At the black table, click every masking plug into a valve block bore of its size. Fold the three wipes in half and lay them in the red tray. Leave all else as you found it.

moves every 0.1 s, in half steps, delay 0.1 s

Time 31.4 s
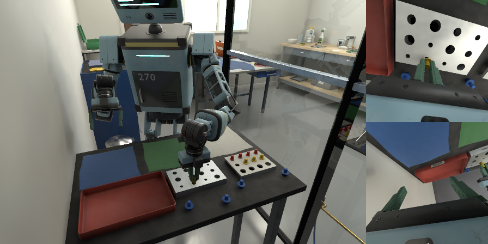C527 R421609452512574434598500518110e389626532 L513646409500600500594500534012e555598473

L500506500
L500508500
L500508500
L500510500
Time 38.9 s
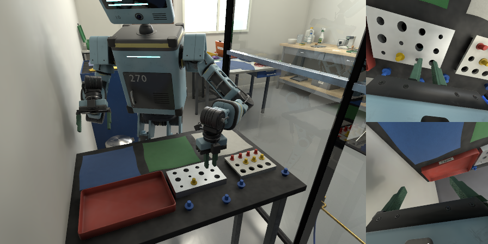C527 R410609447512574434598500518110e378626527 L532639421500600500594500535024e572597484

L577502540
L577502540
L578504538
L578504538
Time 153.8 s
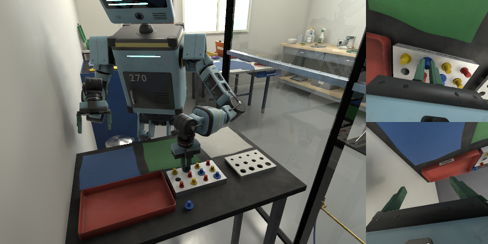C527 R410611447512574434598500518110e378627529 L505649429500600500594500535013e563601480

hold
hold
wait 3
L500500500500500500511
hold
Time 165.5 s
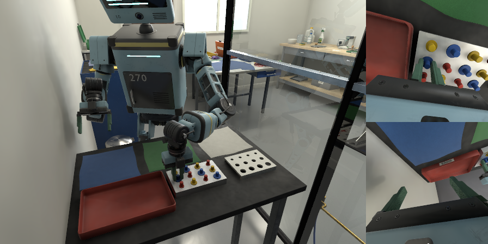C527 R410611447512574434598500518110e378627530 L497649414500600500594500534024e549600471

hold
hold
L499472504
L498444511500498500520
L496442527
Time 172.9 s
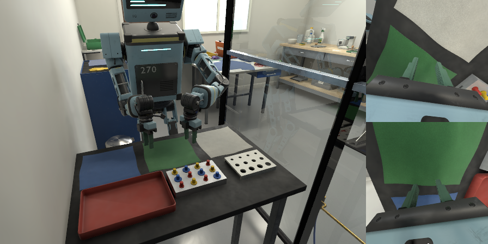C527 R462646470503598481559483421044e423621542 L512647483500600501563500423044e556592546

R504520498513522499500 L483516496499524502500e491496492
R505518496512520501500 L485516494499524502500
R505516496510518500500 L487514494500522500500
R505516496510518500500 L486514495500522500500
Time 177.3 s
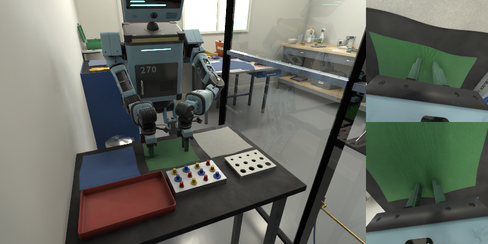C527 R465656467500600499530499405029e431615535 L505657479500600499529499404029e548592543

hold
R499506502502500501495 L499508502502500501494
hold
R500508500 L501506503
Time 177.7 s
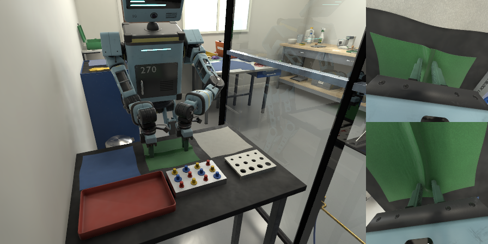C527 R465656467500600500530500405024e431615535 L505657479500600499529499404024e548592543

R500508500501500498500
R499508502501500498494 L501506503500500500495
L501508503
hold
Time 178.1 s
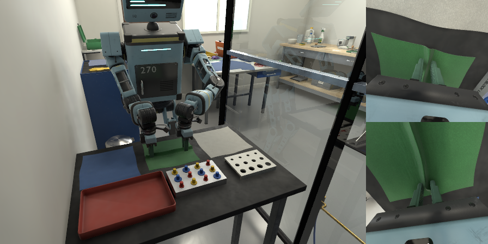C527 R465656467500600500530499405019e431615535 L505657479500600499529499404019e549592543

hold
R500508500502500501495 L502508501502500501495
hold
hold
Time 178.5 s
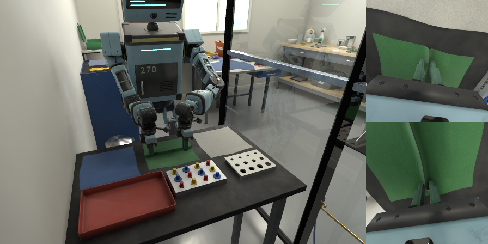C527 R465656467500600500530500405014e431615535 L505657479499600499529499404014e549593543

hold
R499508502500500500496 L502506501501500498495
hold
R499506502500500500497 L501508503
hold
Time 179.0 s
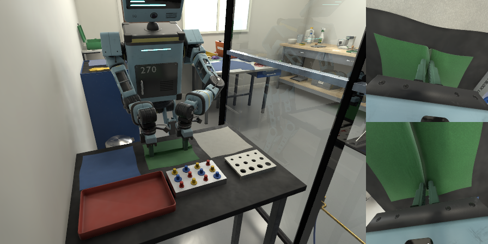C527 R465656467500600499530499405010e431615535 L505657479500600499529499404008e548592543

R500508500 L501506503502500501497
hold
L502508501502500501505
hold
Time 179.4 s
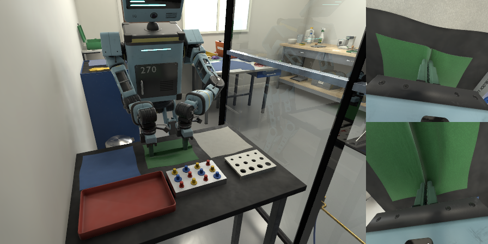C527 R465656467500600499530499405005e431615535 L505657479500600499529499404002e549593543

R500508500503500499497 L500508500501500498497
hold
hold
hold
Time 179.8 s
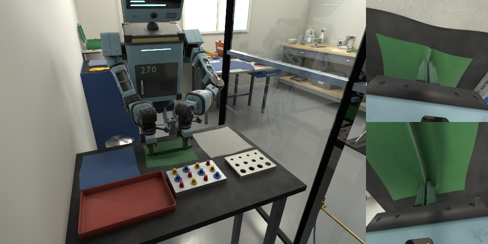C527 R465656467500600500530500405002e431614535 L505657479500600499529499404002e548592543

R500508500500502500500
R500508500500502500504 L502506501
L502506501500500500504
hold
hold
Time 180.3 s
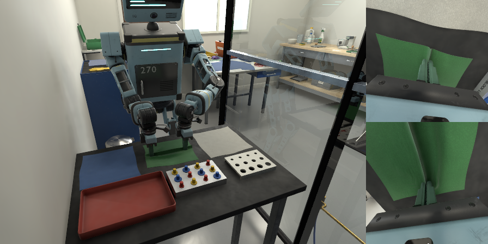C527 R465656467500600500529500404002e431615535 L505657479500600499529499404002e548593543

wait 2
R497500501498500499500 L502500501498500499500
R499492502495500497500 L502490501497498498500
R500480500492500497500 L502480501495498497500
R500472500491500499500 L500472500492500497500
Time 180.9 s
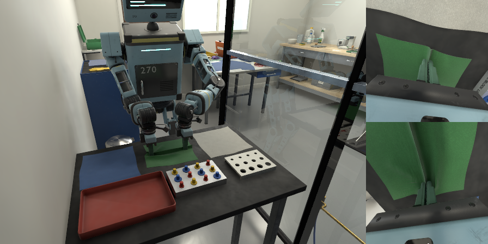C527 R465656467501600499530499404002e431616536 L505657480500600498529498404002e549593543

R498470499491500499500 L500470500491500496500
R498468499488500497500e487510505 L501468498489500495500
R499464497485500494500e475514505 L503464499487500494500
R498462499483500493500e479514510 L501462498483500493500
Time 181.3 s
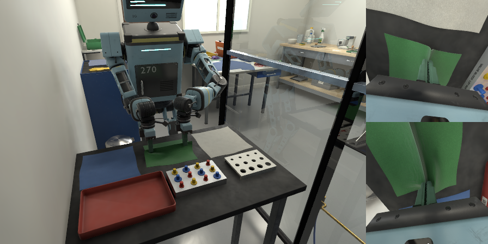C527 R465649467503599490530490405002e430617538 L505650479503600491529490405002e553591544

R500460500483500493500e488512514 L501460498481498492500
R500458500482500495500 L503458499481498492500
R499458497480500494500 L502456497481500492500
R501456496480500494500 L503454495481500492500
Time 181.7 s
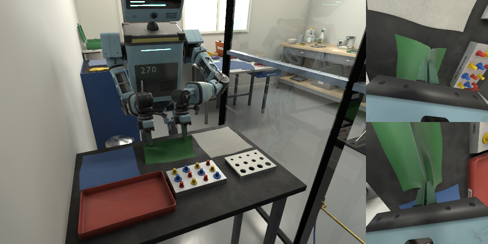C527 R465640467509597478529476407002e427620540 L505641479508597478529476407002e557589544

R501454491480500494500 L503456495481500492500
R502454489482502495500 L503456492483500493500
R501456491482502495500 L504454491483500493500
R503456492483500493500 L507454490483500493500
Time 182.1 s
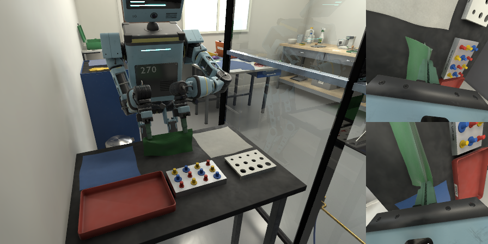C527 R465630465513592464527461412002e426621542 L505631478513593464527462412002e559586544

R503460492485500494500 L506458492483500493500
R502460489485500494500 L503462492485500494500
R501462491485500497500 L503464492486500495500
R500466493486500495500e493500496 L504466493487500494500
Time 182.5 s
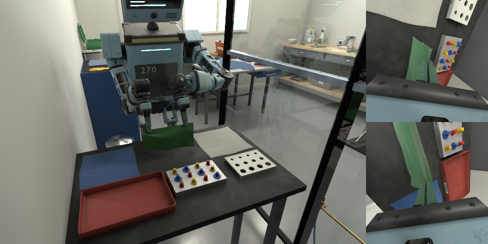C527 R466621464518586453525450417002e427621543 L506621476517587453525450417002e561583544

R502472494488500497500e492500497 L503470495489500495500
R501476496489500498500e495500497 L502476497491500496500
R499486497 L502488497
L501498498498498499500
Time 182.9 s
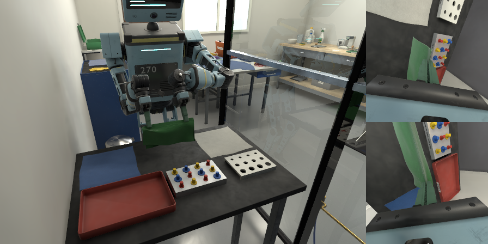C527 R466614462520581446523442422002e426621542 L507614475520582446523442422002e562581543

hold
hold
hold
hold
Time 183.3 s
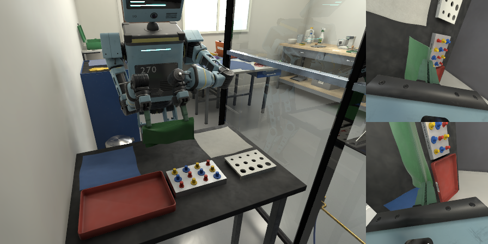C527 R466613462520581445523442422002e426621542 L507614474520581445524442422002e562580543

hold
hold
R498500499
hold
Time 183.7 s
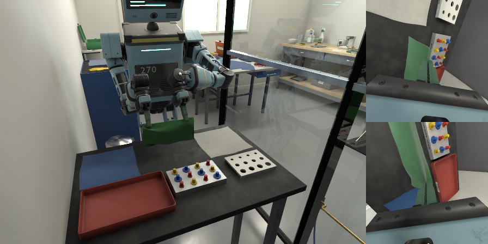C527 R466613462520581445523442422002e426621542 L507614474520581445524442422002e562581543

hold
hold
hold
hold
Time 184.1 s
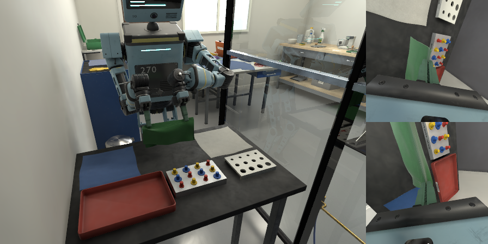C527 R466613462520581445523442422002e426621542 L507614475520581445524442422002e562581543

hold
hold
hold
hold
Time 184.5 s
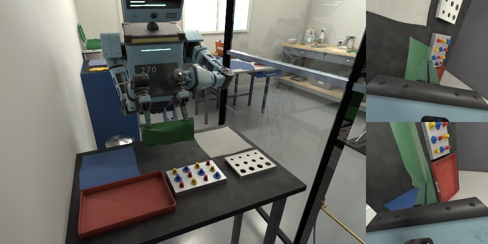C527 R466613462520581445523442422002e426621542 L507614475520581445524442422002e562581543

hold
hold
hold
hold
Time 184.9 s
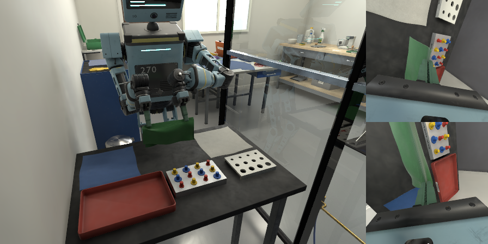C527 R466613462520581445523442422002e426621542 L507614475520581445524442422002e562581543

hold
L502500501
hold
hold
B503500497
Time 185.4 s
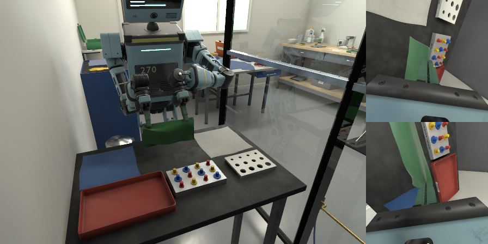C527 R466613462520581445523442422002e426621542 L507614475520581445524442422002e562581543

B513500487
B526500472
B540500457
B551499446
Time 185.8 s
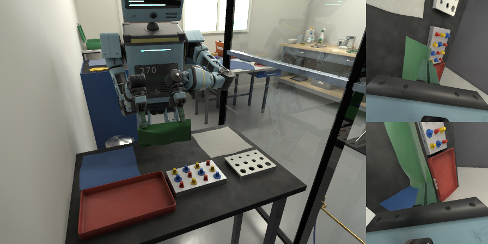C527 R460613456517581444519441421002e425621538 L501614466517581444519441421002e561581534

B558499439
B561499436
B560498437
B554498442
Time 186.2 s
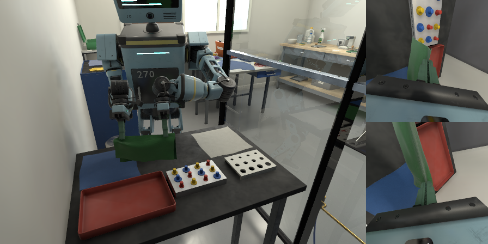C527 R439613432507581442504442419002e420621521 L482614435507581442505442419002e553581493

B545499451
B533500464
B519500479
hold
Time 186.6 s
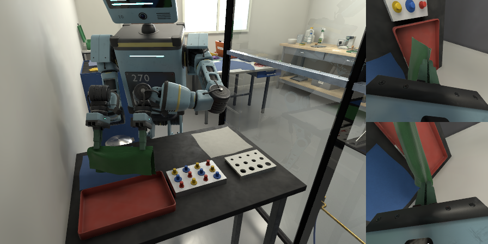C527 R421614418499581442494442419002e413621508 L463615415499582442494442419002e540581461

hold
hold
hold
hold
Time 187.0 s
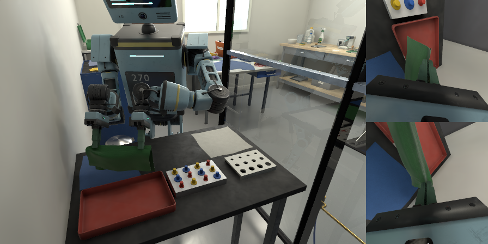C527 R421613419499581441493441419002e412621508 L463614416499581442493442419002e539581459

hold
hold
hold
hold
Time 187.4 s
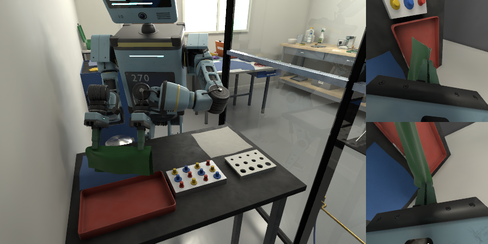C527 R420613419499581441493442419002e412621508 L463614415499581442493442419002e539581458

hold
R500500500 L500500500
hold
hold
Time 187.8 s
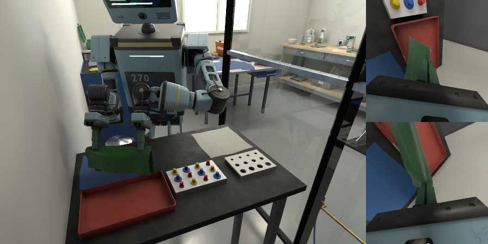C527 R420613419499581441493442419002e412621508 L463614415499581442493442419002e539581458

hold
hold
hold
hold
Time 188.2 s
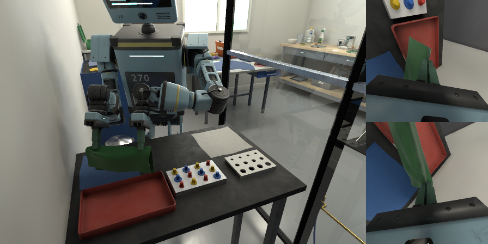C527 R421613419499581441493442419002e412621508 L463614415499581442493442419002e539581458

hold
hold
hold
hold
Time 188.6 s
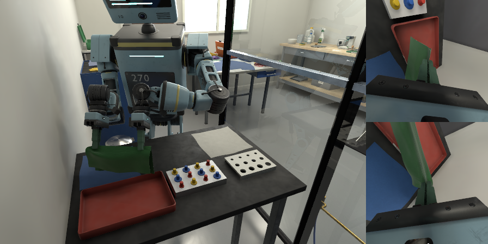C527 R421613419499581441493442419002e412621508 L463614415499581442493442419002e539581458

hold
hold
hold
hold
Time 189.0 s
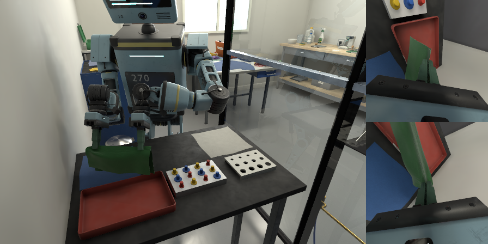C527 R421613419499581441493442419002e412621508 L463614415499581442493442419002e539581458

hold
hold
hold
hold
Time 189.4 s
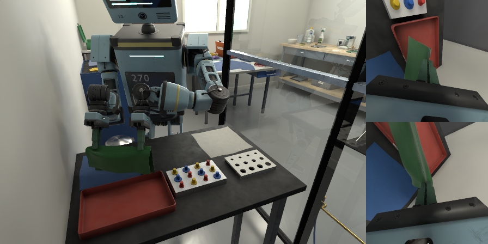C527 R421613419499581441493442419002e412621508 L463614415499581442493442419002e539581458

hold
hold
hold
hold
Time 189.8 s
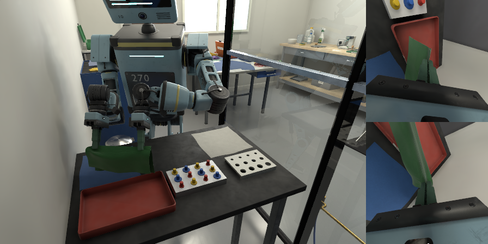C527 R421613419499581441493442419002e412621508 L463614415499581442493442419002e539581458

hold
hold
R502500487498496499500 L503500492497496501500
R506500473497492501500 L506500487497492501500
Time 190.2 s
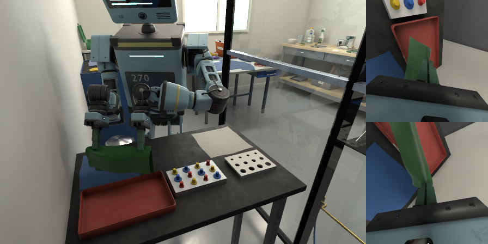C527 R421613419499581441493441419002e412621508 L463614415499581442494442419002e539581458

R507502464497488501500 L507502483497488501500
R510500461494486501500 L508502481496486499500
R510502456493486500500 L507502478493486500500
R513500453493484500500 L508500477493484500500
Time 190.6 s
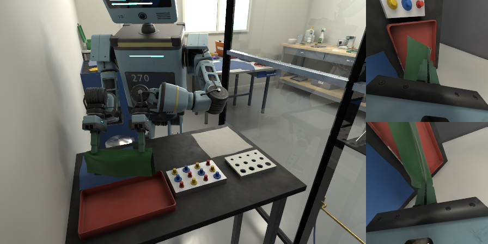C527 R423614411504579439501439421002e411619504 L464614411504579439501439421002e538581458

R513500449493482500500 L511502473493482500500
R514500444493482500500 L511502473493482500500
R515502442493482500500 L511502473493482500500
R517500444493480500500 L512502472493482500500
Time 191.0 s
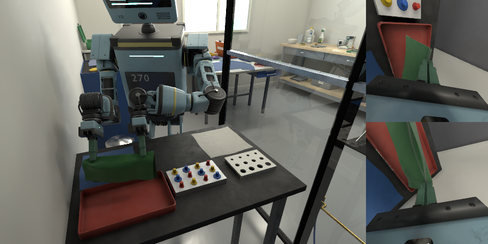C527 R426614399512576437511436424002e409615499 L467615406512576436511435425002e535581458

R517500444493480500500 L513502470493482500500
R515502442491482499500 L512502472493482500500
R515508445491484499500 L513506470493484500500
R515512450493488500500 L512512467493488500500
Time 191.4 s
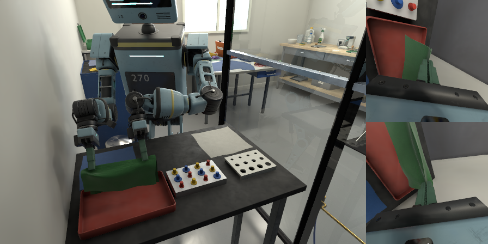C527 R429615387521573435521432430002e408609492 L469615399521573435521432430002e532581458

R514516454493494500500 L514518466493492500500
R514518459494496498500 L514520466494496498500
R512520465494498498500 L514522466
R511520466 L512520467496500499500
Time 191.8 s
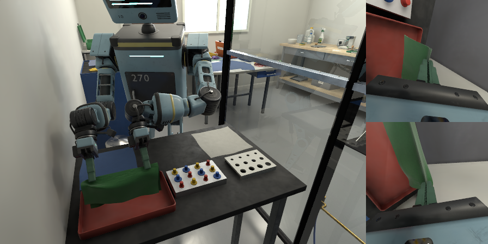C527 R433618377525570433524429434002e408604487 L472619392525570433524428434002e530582458

R511520469496502499500 L511520469496500499500
R509518472496500499500 L512518472496500499500
R507516476496500499500 L510516475497500498500
R506512480 L509512480497500498500
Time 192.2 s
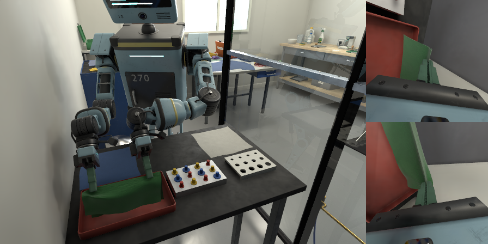C527 R435623371525568431524427436002e409601484 L474623385525568431524426436002e530583458

R502506489 L505506489
R501502498 L502502497
R500500500
hold
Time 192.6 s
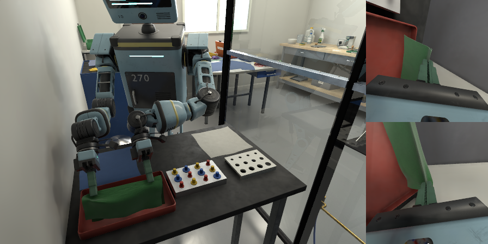C527 R436624369525567431523426437002e410598482 L475625383525567430523426437002e529583458

hold
hold
hold
hold
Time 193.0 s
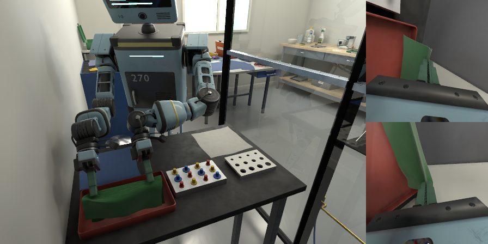C527 R436624369525567431523426437002e410598482 L475625383525567430523426437002e529583458

hold
hold
hold
hold
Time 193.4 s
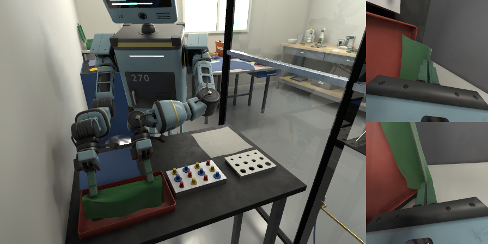C527 R436624369525567431523426437002e410598482 L475625383526567430523426437002e529583458

hold
hold
hold
hold
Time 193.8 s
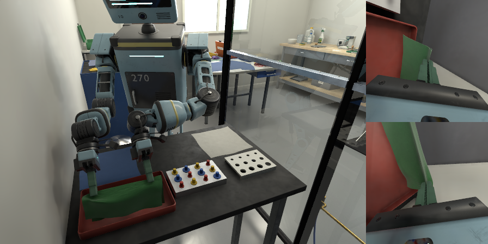C527 R436624369525567431523426437002e410598482 L475625383526567430523426437002e529583458

hold
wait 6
R499502502
R498506506 L498506506502500501500
R495510511 L495510514
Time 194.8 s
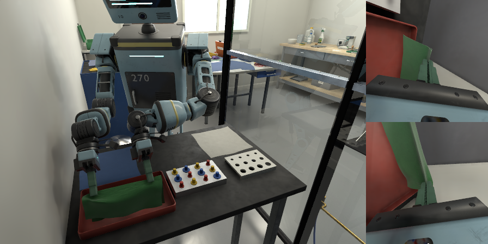C527 R436624369525567431523426437002e410598482 L475625383526567430523426437002e529583458

R493512517504500501500 L495514518504500501500
R492514519506500502500 L494514520506500502500
R491516520506500502500 L493514522508498503500
R492518523508500503500e488516511 L493516524508498503500e499502502
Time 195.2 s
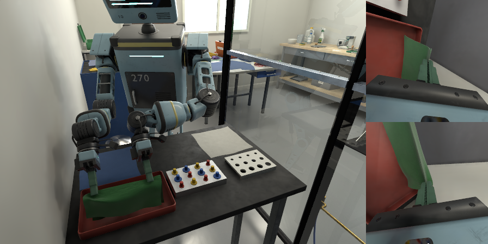C527 R434626372525569432524428435002e409601485 L474627387525569432524428435002e529585459

R490516525509500504500 L490518525508500503500
R489518527509500504500 L490518525509500504500
R489520527509500504500 L491520528512500503500
R490522525509500504500 L491520528511500502500
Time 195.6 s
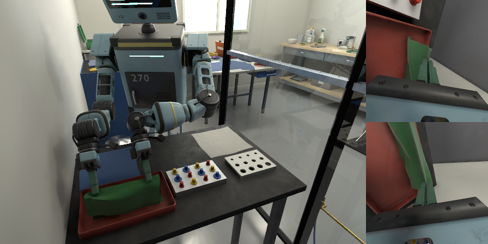C527 R432630377524574437525433431002e407605487 L472631392523574437526433431002e529586460

R490524525511500505500 L491524528511500502500
R489524527512500503500 L491524528511500505500
R490522525512500503500 L490524525511500505500
R490526525511500505500 L492526523512498503500
